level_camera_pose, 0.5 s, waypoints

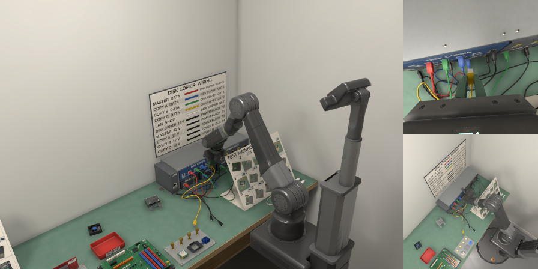R 10 1063 1752, -20 94 28, 83 1 56, 15. Base. Camera 1189, -2 44 90, 100 4 0
R502766688480594528583501556015 B500500500

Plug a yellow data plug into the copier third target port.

R503771698477593527576500565000
